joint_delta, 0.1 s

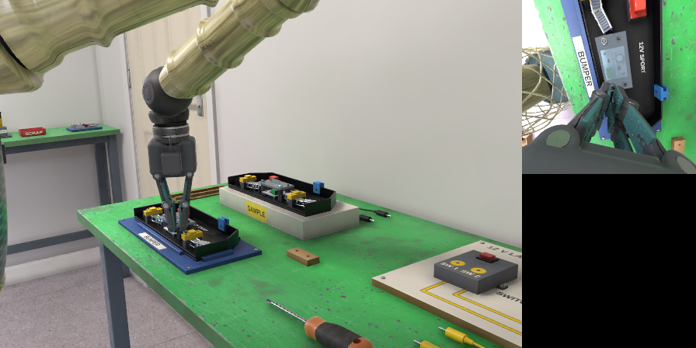R joints 112 25 61 133 93 63 39, 476 14 57, 0 1 -100, 89 -46 0, 8. Torso joints 588. Camera 107 -867 350, 52 83 -22, 84 -54 -4

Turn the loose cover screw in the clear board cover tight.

R503490498504497494743492 T501
